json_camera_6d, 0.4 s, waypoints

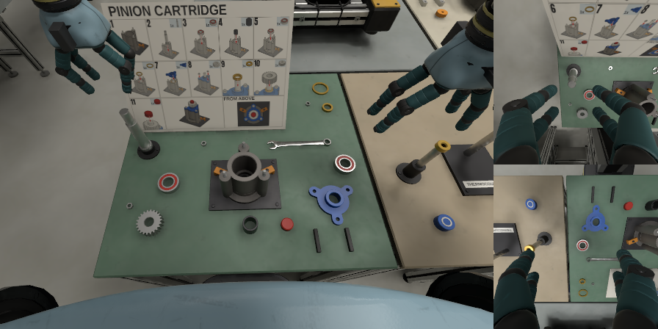R 280 -79 389, 0 49 87, -100 3 -1, 112, tips 19 -66 131, 19 66 131, -19 66 131, -19 -66 131. L -254 -157 442, 0 49 87, 100 -2 2, 49, tips 19 31 131, 19 -34 132, -19 -34 132, -19 34 131. Base. Camera 542, 0 -49 -87
{"right": {"position": [0.280, -0.079, 0.389], "rotation": [0.033, 0.868, -0.495, -0.999, 0.030, -0.013], "gripper": 0.112, "thumb": [0.019, -0.066, 0.131], "index": [0.019, 0.066, 0.131], "middle": [-0.019, 0.066, 0.131], "ring": [-0.019, -0.066, 0.131]}, "left": {"position": [-0.254, -0.157, 0.442], "rotation": [-0.029, -0.869, 0.493, 1.000, -0.023, 0.018], "gripper": 0.049, "thumb": [0.019, 0.031, 0.131], "index": [0.019, -0.034, 0.132], "middle": [-0.019, -0.034, 0.132], "ring": [-0.019, 0.034, 0.131]}, "base": [0.000, 0.000, 0.000]}

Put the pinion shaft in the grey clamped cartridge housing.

{"right": {"position": [0.280, -0.079, 0.389], "rotation": [0.033, 0.869, -0.494, -0.999, 0.030, -0.013], "gripper": 0.112, "thumb": [0.019, -0.066, 0.131], "index": [0.019, 0.066, 0.131], "middle": [-0.019, 0.066, 0.131], "ring": [-0.019, -0.066, 0.131]}, "left": {"position": [-0.260, -0.109, 0.480], "rotation": [-0.028, -0.868, 0.495, 1.000, -0.025, 0.013], "gripper": 0.032, "thumb": [0.019, 0.022, 0.130], "index": [0.019, -0.022, 0.130], "middle": [-0.019, -0.022, 0.130], "ring": [-0.019, 0.022, 0.130]}, "base": [0.000, 0.000, 0.000]}
